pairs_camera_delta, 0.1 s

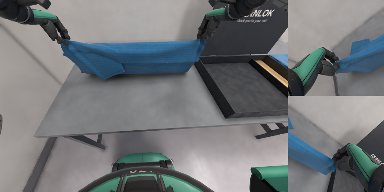R 265 -264 444, -2 44 90, -6 -90 44, 0, tips 14 51 120, 22 55 125, 3 57 125, -12 51 122, -27 53 109. L -343 -233 417, -2 44 90, 6 90 -43, 0, tips 19 -45 122, 24 -60 126, 5 -59 126, -12 -52 122, -28 -54 109. Base. Camera 460, 1 -58 -81

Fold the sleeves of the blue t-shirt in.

R: position x=+1 y=+14 z=+7 rotation rx=+1.0 ry=+0.3 rz=+0.4 thumb thumb_x=+6 thumb_y=+24 thumb_z=-15 index index_x=-3 index_y=-19 index_z=-9 middle middle_x=+2 middle_y=-10 middle_z=-5 ring ring_x=+0 ring_y=+0 ring_z=+0 little little_x=+0 little_y=+0 little_z=+0 | L: position x=-1 y=+16 z=+8 rotation rx=+1.0 ry=+0.0 rz=+0.0 thumb thumb_x=+1 thumb_y=-29 thumb_z=-16 index index_x=-4 index_y=+22 index_z=-10 middle middle_x=+0 middle_y=+12 middle_z=-6 ring ring_x=-1 ring_y=+0 ring_z=-1 | base forward=+0 left=+0 turn_left=+0.0
